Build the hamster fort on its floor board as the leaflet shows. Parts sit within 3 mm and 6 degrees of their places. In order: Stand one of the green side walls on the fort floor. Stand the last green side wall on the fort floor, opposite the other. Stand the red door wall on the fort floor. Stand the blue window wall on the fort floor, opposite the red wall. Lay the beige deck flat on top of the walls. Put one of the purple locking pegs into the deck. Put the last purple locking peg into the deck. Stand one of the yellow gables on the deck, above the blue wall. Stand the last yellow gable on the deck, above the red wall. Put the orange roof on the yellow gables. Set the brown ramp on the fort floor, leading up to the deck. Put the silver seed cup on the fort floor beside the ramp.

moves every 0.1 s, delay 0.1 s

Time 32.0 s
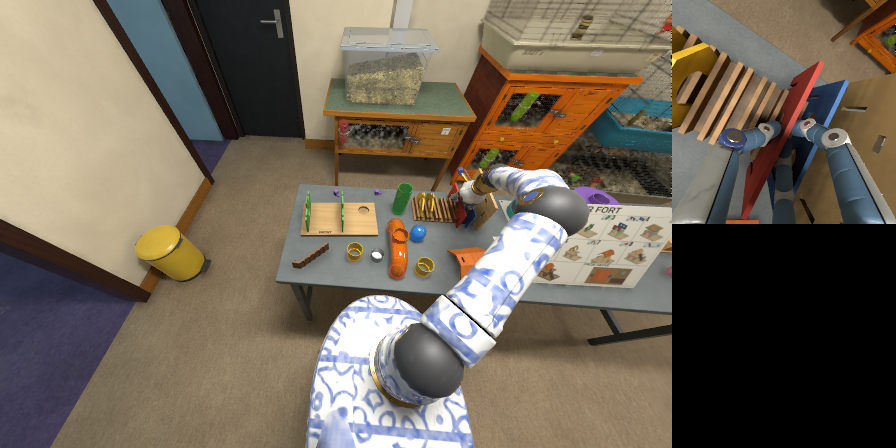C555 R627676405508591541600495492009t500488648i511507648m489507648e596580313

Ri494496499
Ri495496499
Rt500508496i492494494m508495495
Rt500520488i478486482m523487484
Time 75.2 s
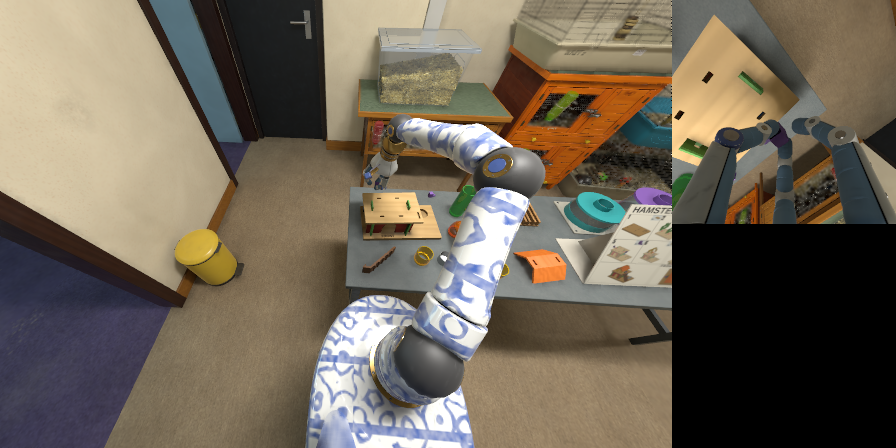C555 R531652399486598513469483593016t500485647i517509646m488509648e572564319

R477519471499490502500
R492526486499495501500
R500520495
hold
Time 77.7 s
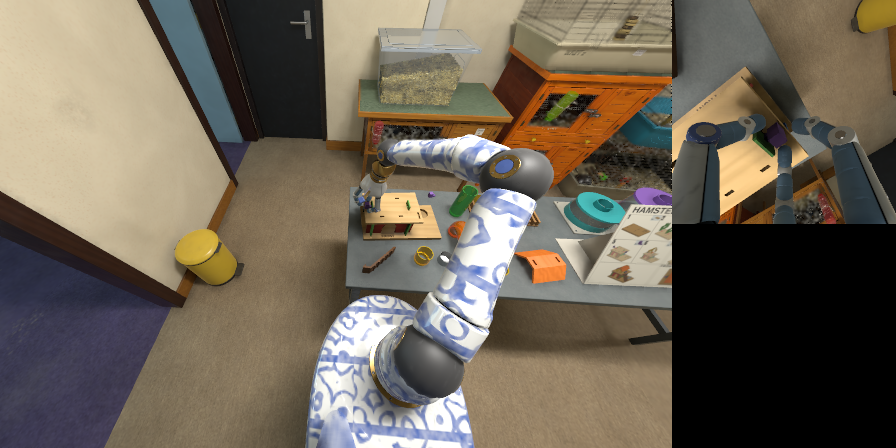C555 R526663389482598508457485589044t500461645i517509646m473517646e574566320

hold
Rm497501500
hold
hold
R500500500500499493500
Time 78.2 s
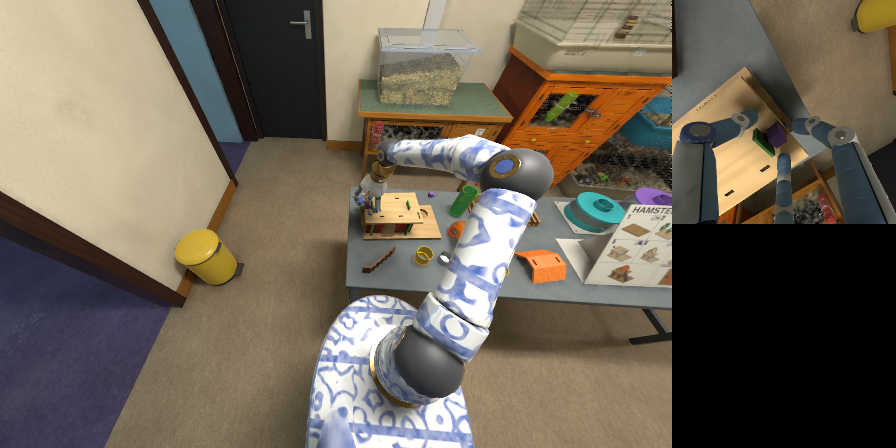C555 R526663389482598508457485589051t500458647i517509646m465520646e574566320

R500500500500498486500
R498500500500498483500
R499501500500498483500
R500501500500497483500e473498508
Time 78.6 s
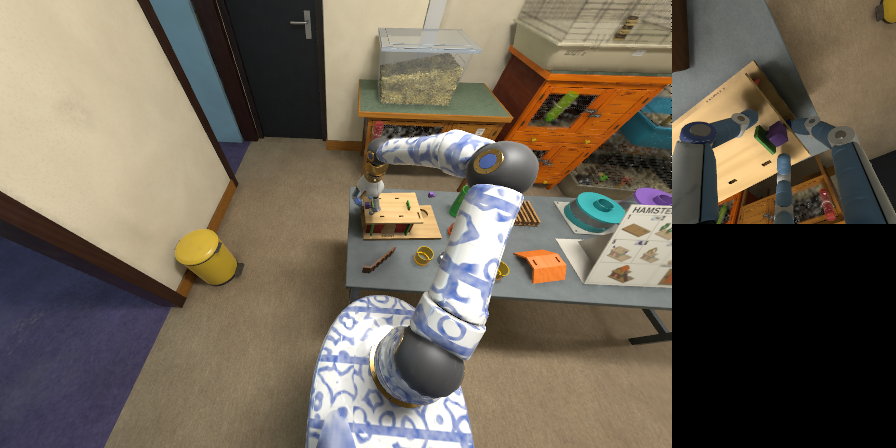C555 R527664389501600508453494588052t500458647i517509646m465520646e563563323

R501500500500498484500
R505500500500499489500
R509500500
R510500499
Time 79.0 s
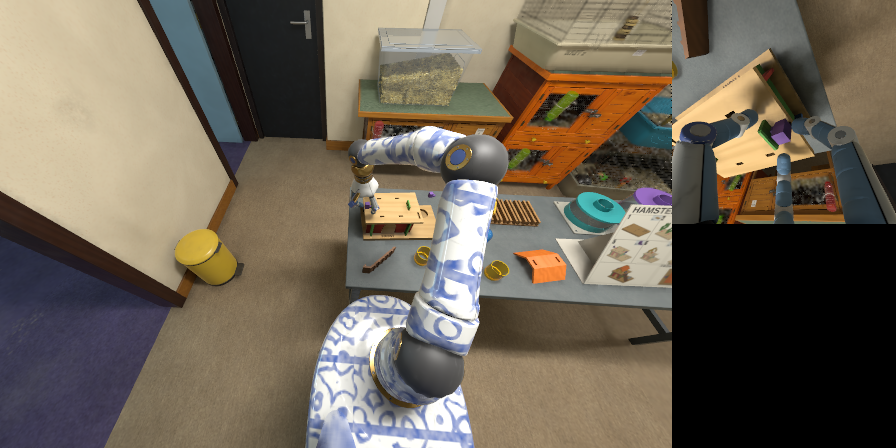C555 R529664389519598508450503587052t500458647i517509646m465520646e557562324

R507500500
hold
R501500500
hold
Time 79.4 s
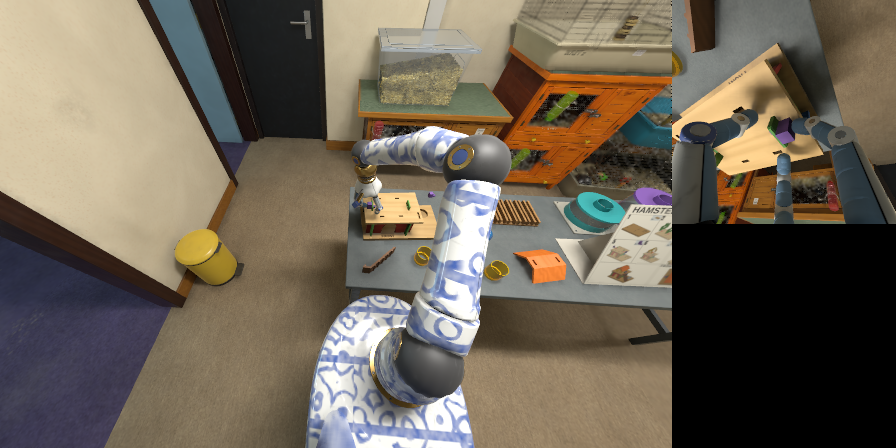C555 R531664389519598508450503587052t500458647i517509646m465520646e557562324

hold
R494483500t500503500i506504500m502499500
R490468501500498500500t500509500m507496500
R497469507499489499500t500512500i505503500m510494500
R508480514496480498500t500512500m510494500
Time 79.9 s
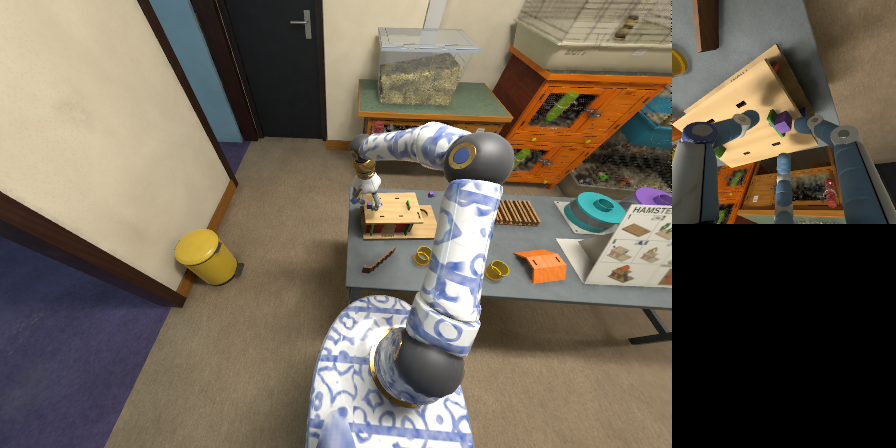C555 R529656390519598509447503585049t500464647i521512646m468518647e557559322

R517490520495472498500t500503499i496498499m504498499e514512506
R520496522494467497500t500512495i484491492m516491493e516516508
R522499523495465496500t500502500i501500500m503498500e514517509
R521501523495465496500t500508498i493496497m509495497
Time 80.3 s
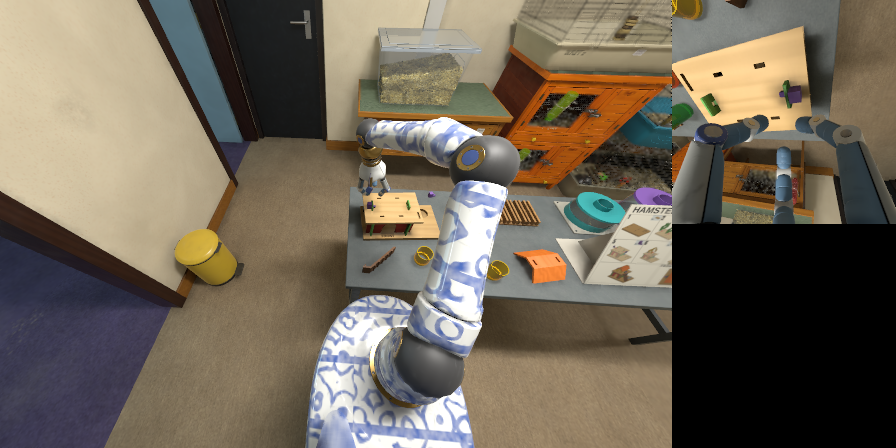C555 R536652398519598509417510555026t500476644i514508643m481511643e562565325

R521501523495466496500t500496503i509505504m495503504
R522501523495466496500t500498501m496502502
R521503522495465496500t500496502
R521504522495465496500
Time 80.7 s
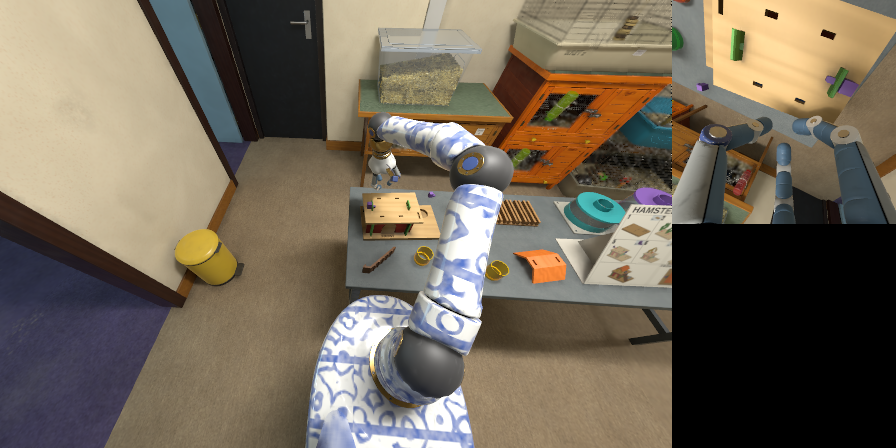C555 R545652408518598511402517507033t500475646i520512646m479512646e566573328

R521505522495465495500
R520507522495465495500e503523510
R520509522495465495500e502525511
R520510522495465495500e500525511
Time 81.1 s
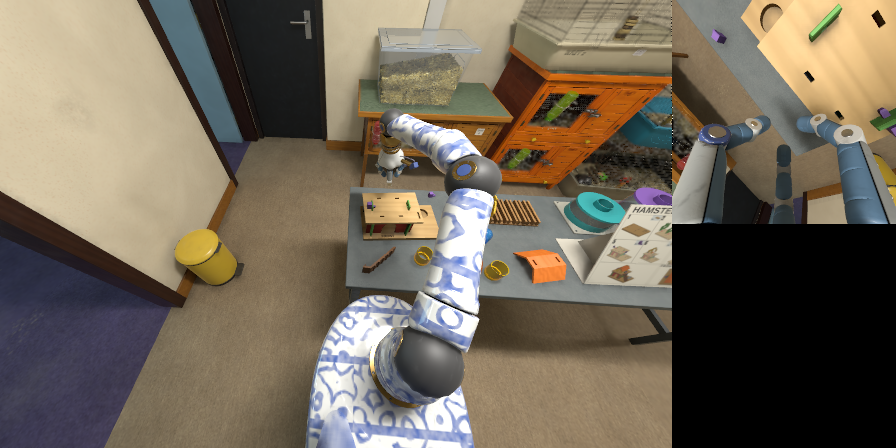C555 R553655418518598513413521456036t500474647i522513647m477513646e567583333

R519511521495465495500
R518512520496467494500
R516510517497472495500
R511507513498478496500
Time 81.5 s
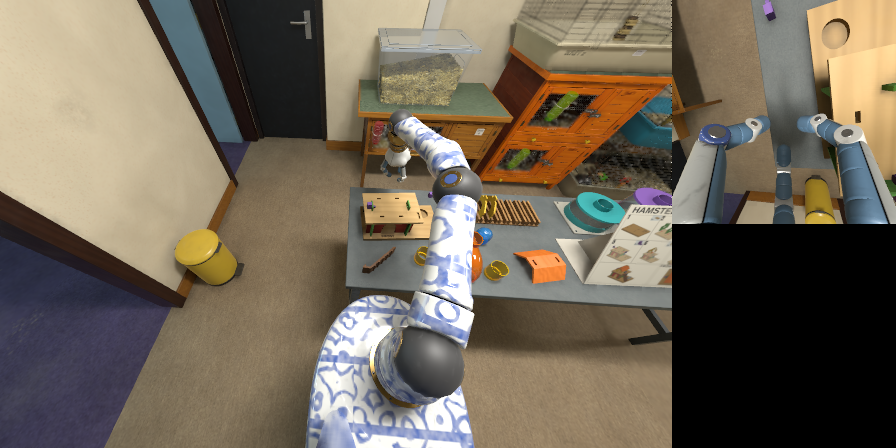C555 R561660426518597514445522419036t500474647i522513647m477513646e564593337

R506504508499488498500
R502501503500496499500
hold
hold
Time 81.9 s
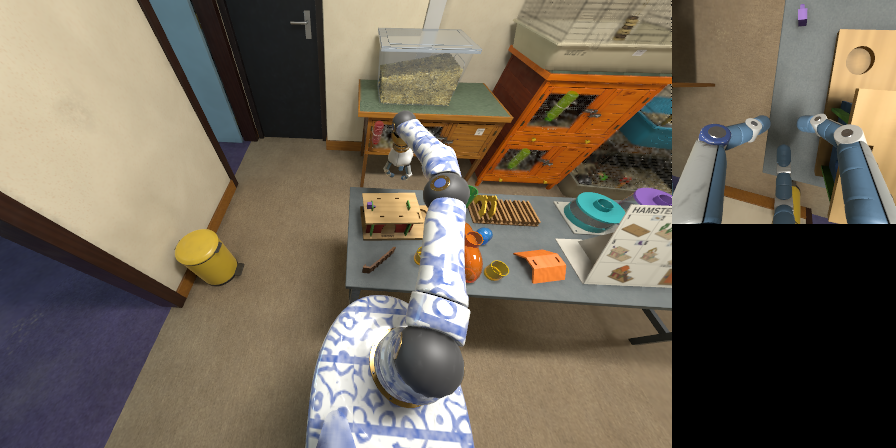C555 R564662429518597515459521411036t500474647i522513647m477513646e563595338

B500499500
B500493500
B500482500
B501468500
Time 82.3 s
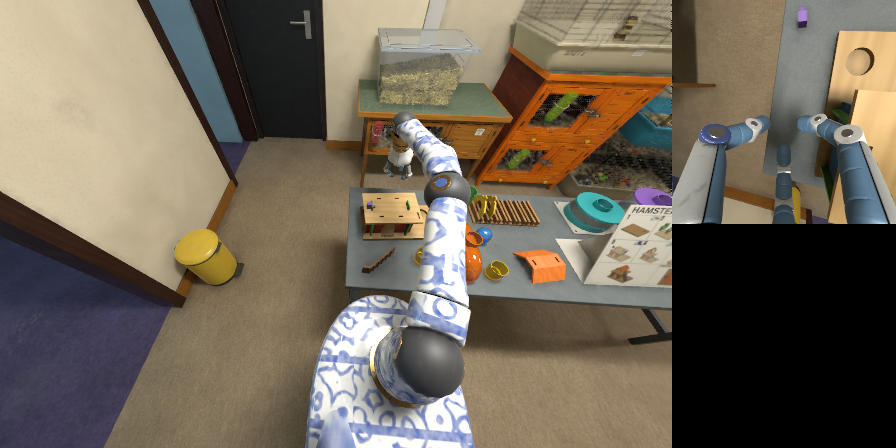C555 R564661429518597516459522411036t500474647i522513647m477513646e565595338

B501457500
B501451500
B501448500
B501449500
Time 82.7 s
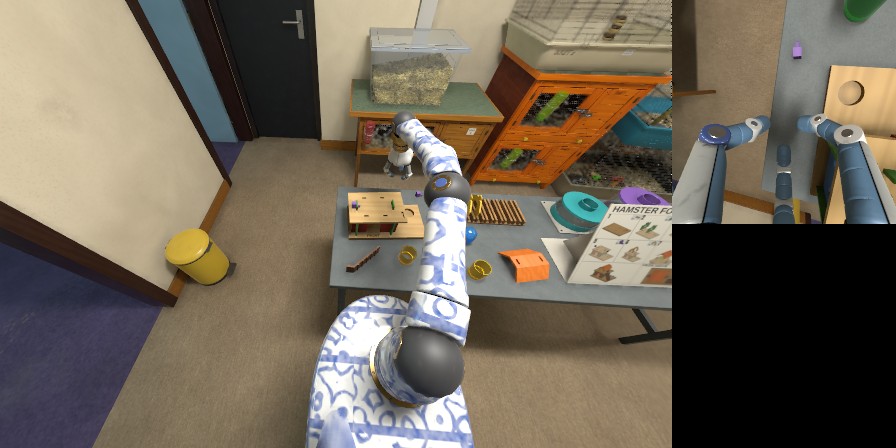C555 R564662429518597516459522411036t500474647i522513647m477513646e566595338

B500453500
B500462500
B501474501
B501487500
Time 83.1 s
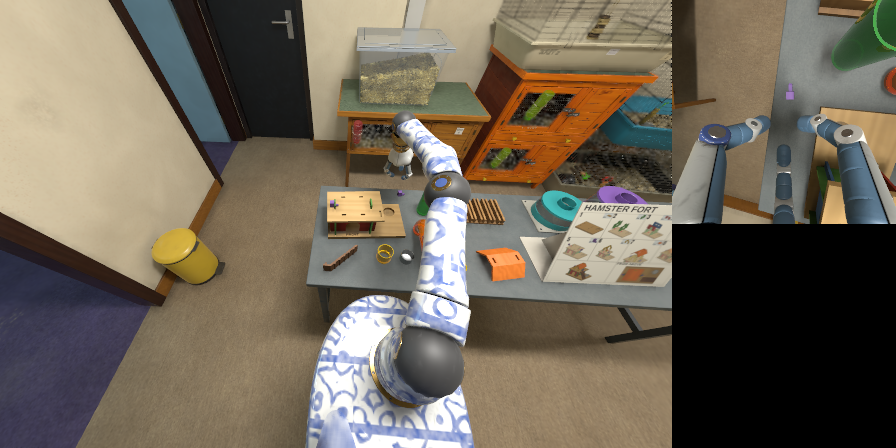C554 R564662429518597516459522411036t500474647i522513647m477513646e564595339

hold
hold
hold
hold
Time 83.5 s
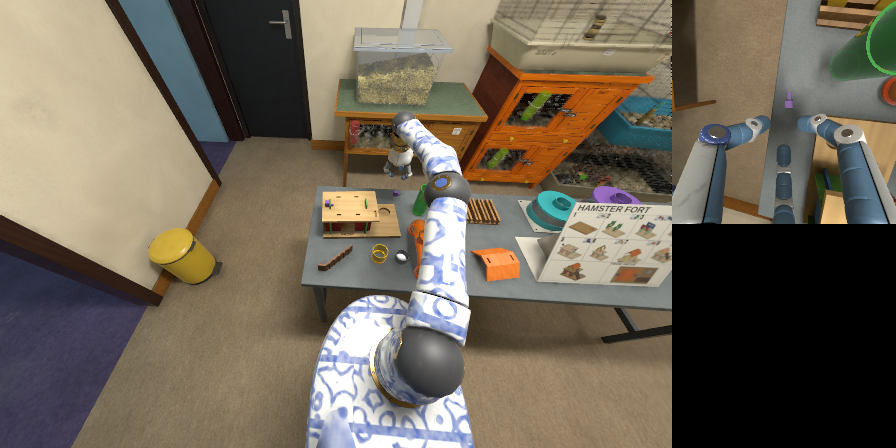C555 R564662429518597516459522411036t500474647i522513647m477513646e563595338

hold
hold
R500511500
R500523500
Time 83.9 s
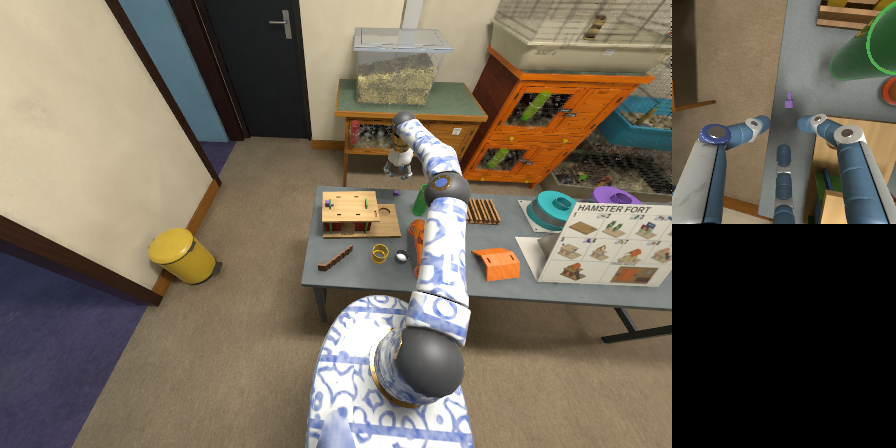C555 R564663429518597516459522411036t500474647i522513647m477513646e563596339

R500532501
R500535501
R501531502
R502524502
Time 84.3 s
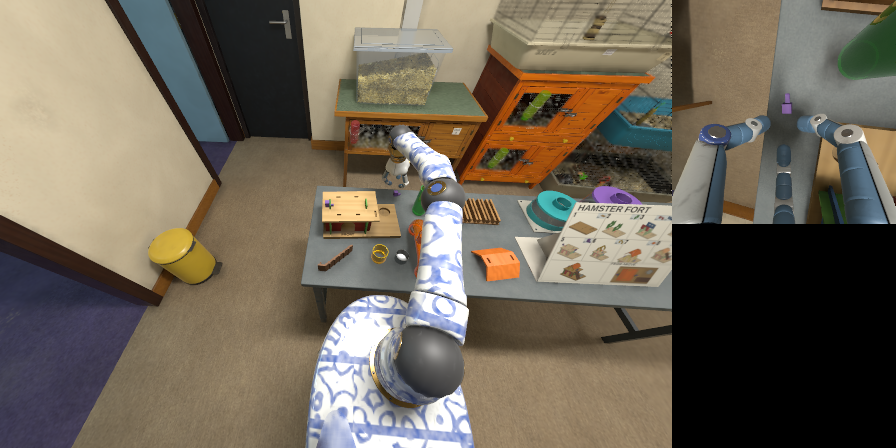C555 R564677430518597515459522411036t500474647i522513647m477513646e563603340

R501513501
hold
hold
hold
R500514500500498500500
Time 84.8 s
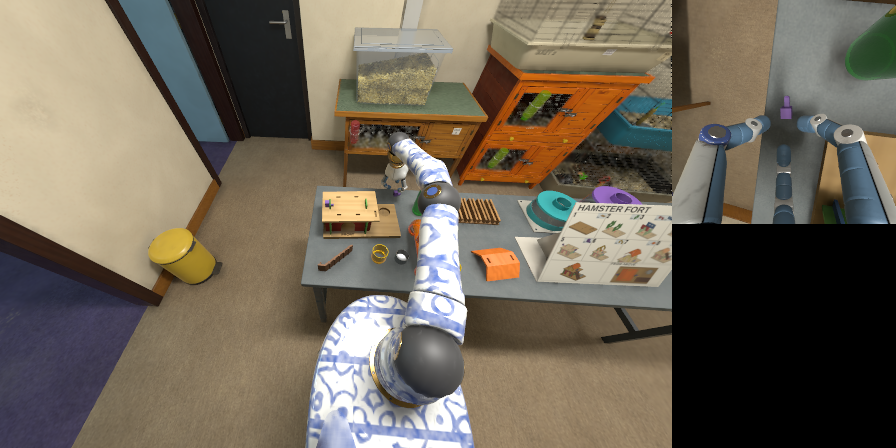C555 R564680430518597516459522411036t500474647i522513647m477513646e563605340

R501528501500497500500
R501531502500497500500
R502523502
R501513501
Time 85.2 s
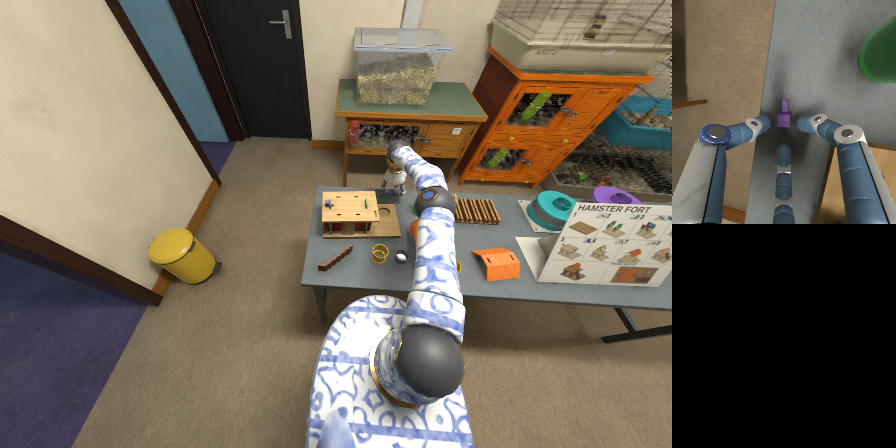C555 R564690430517597516462522410036t500474647i522513647m477513646e561612341

hold
hold
hold
Rt500513500i490494500m506497500
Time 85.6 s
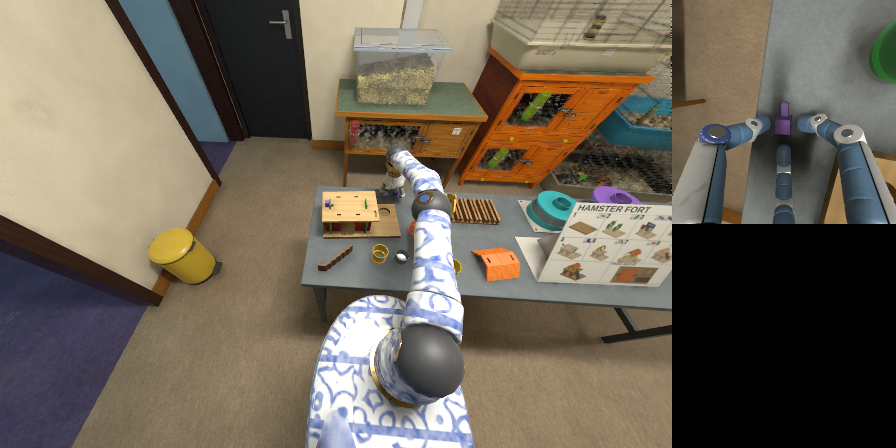C555 R565693431517597516462522410036t500474647i522513647m477513646e561612341

hold
Ri491495500
hold
Rt500505498i493495498
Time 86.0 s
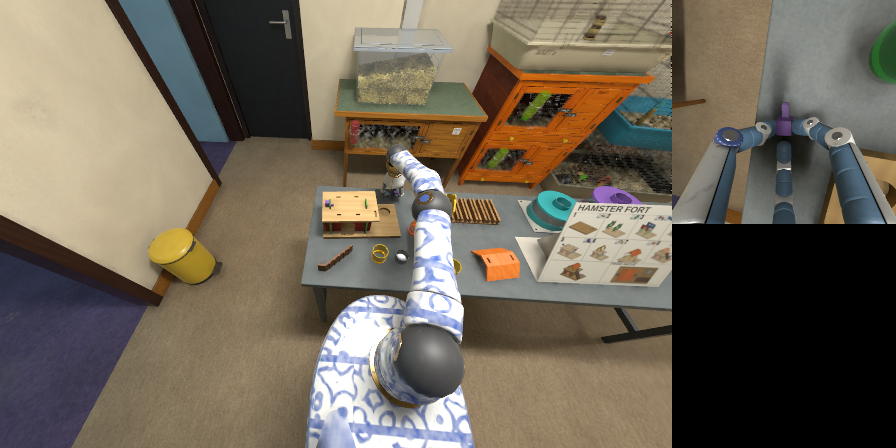C555 R565693431517597516462522410019t500484648i515509648m483510646e561612341

Rt500507497i490493496
Rt500508497i488491495
Rt500509496i487489493
Rt500510495i487487491
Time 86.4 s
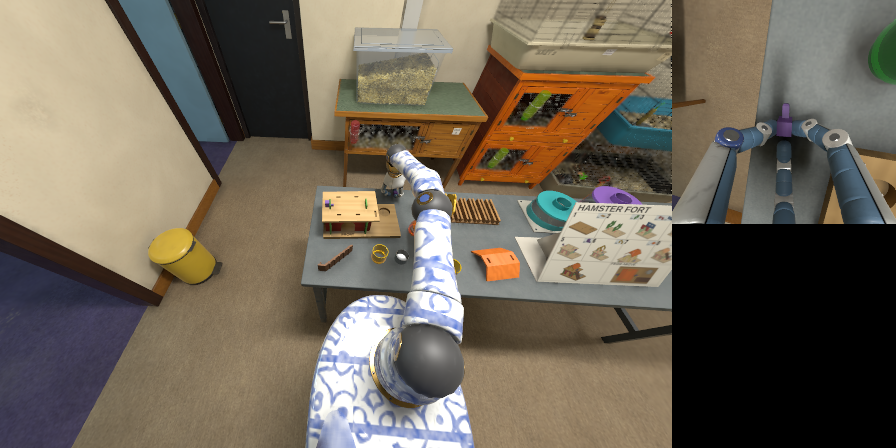C555 R565693431517597516462522410017t500485647i512509648m483510646e561612341

Rt500511494i487485490
hold
hold
hold
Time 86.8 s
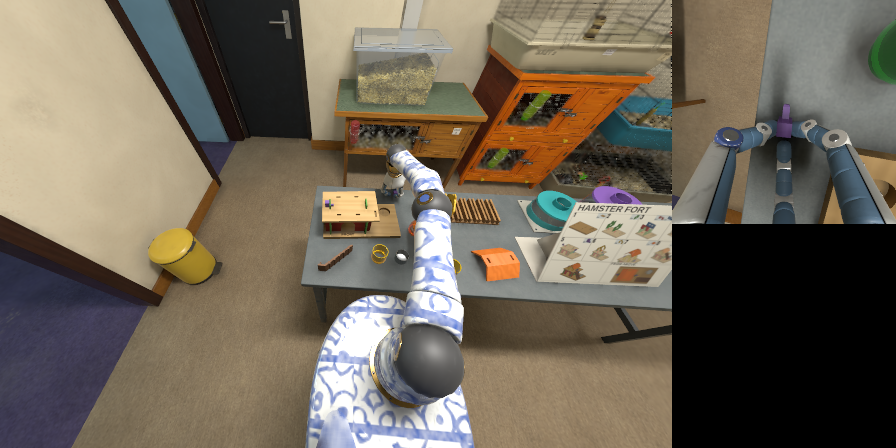C555 R565693431517597516462522410016t500485647i511509647m483510646e561612341

hold
R500500501
hold
hold
R500501500
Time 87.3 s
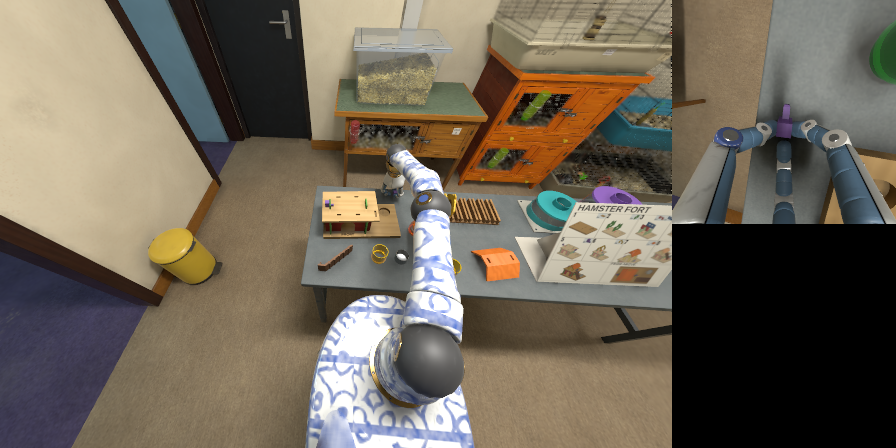C555 R565693431517597516462522410016t500485647i511509647m483510646e561613341

hold
hold
R499487499500503501500
R499474498500507502500
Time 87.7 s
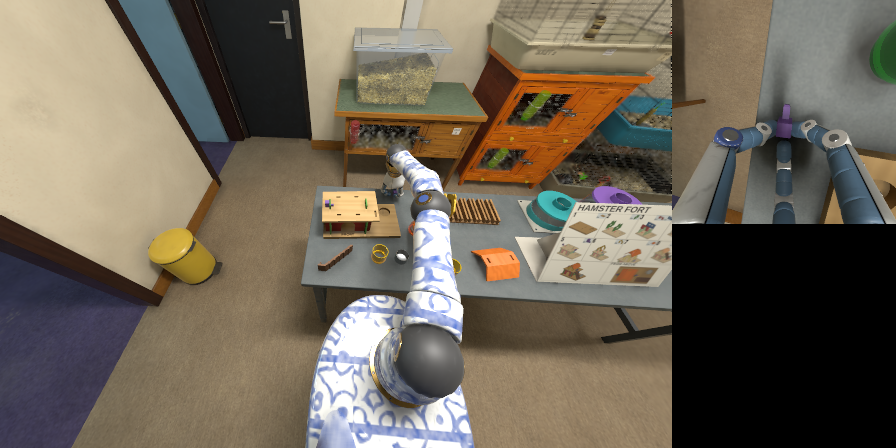C555 R564691430517597516461521411016t500485647i511509647m483510646e561612341

R498471495502516505500
R496476492502525507500e511484495
R495479491502530508500
R494479491502532508500
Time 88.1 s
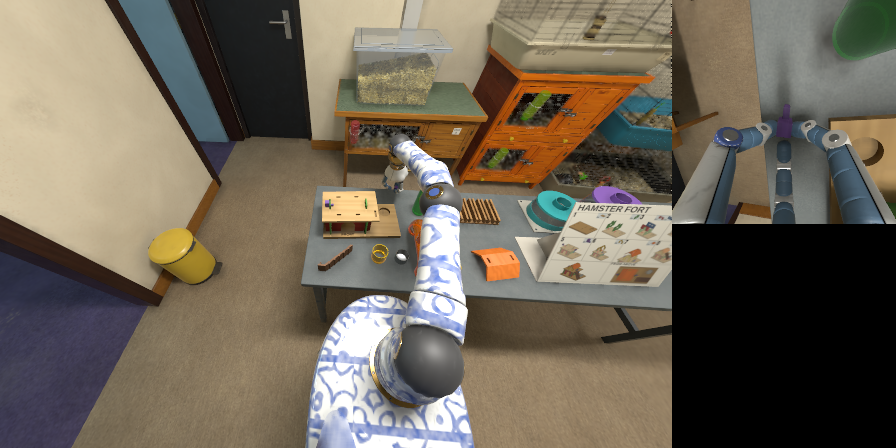C555 R563680428513598514433519429016t500485647i511509647m483510646e565604339

R494479490501533508500
R495479490501532508500
R495479491500532508500
R495479491500532508500
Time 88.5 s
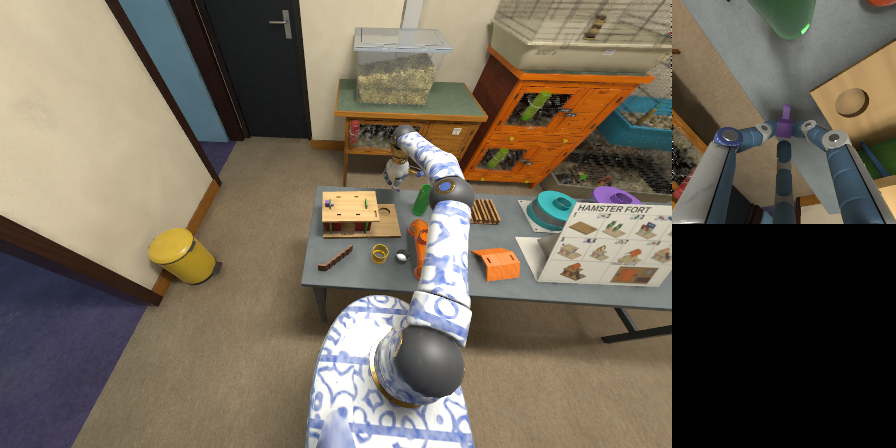C555 R560671424508599510406511469016t500485647i511509647m483510646e567597338

R494479491500533507500
R495479490499533506500
R495479490498532506500e503490496
R494481490498532506500
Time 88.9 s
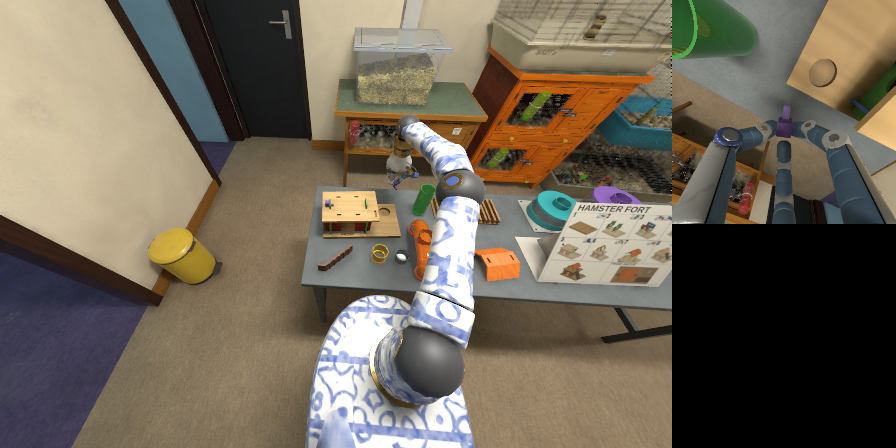C555 R558662420503600506401502516016t500485647i511509647m483510646e568590335

R493482489498533506500
R493485487497533506500
R493487486497533506500
R492489486496533505500
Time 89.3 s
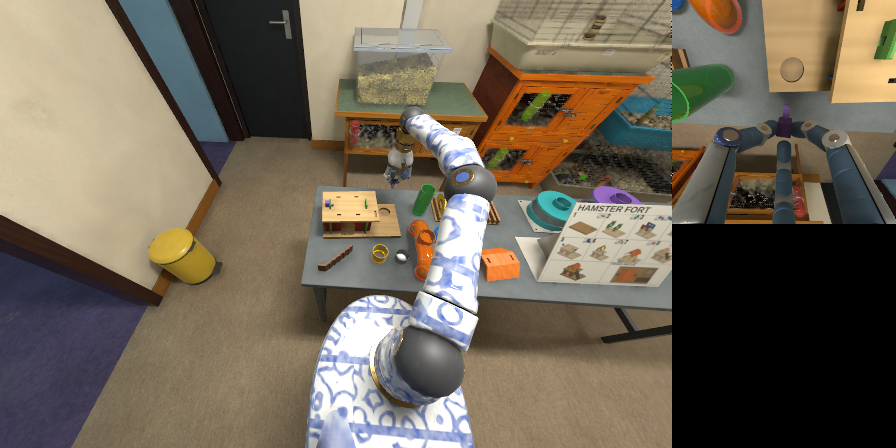C555 R555656414497600503421496561016t500485647i511509647m483510646e570584332

R490491484495532505500
R490494483495532504500
R490497482495533504500e507487490
R488499481495533504500e507488490
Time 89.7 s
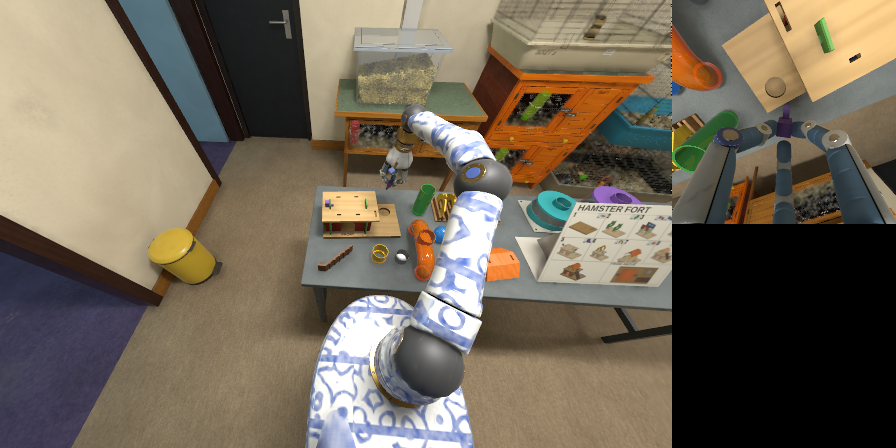C555 R550653407491600499458497591016t500485647i511509647m483510646e572578329

R488499481494532503500
R488499480493532503500
R488500480493533503500
R488501480493532503500
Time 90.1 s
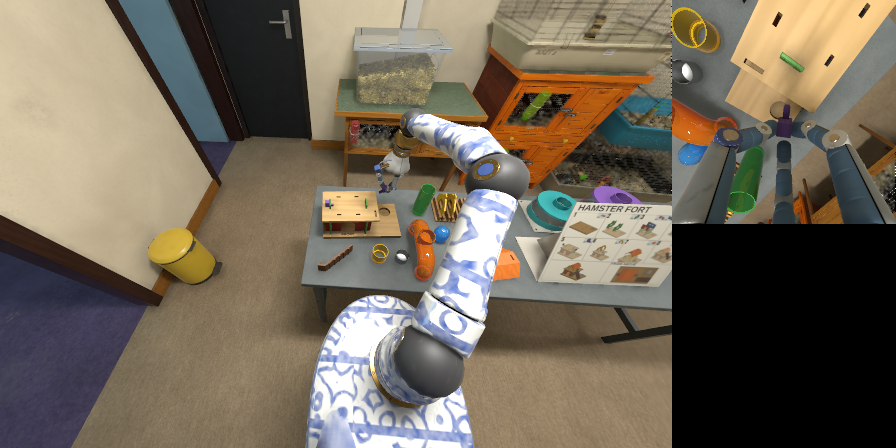C555 R545653399486599495505506600016t500485647i511509647m483510646e573571324

R489502482493529502500
R490506484493525502500
R493517490496515501500e503502500
R496524497
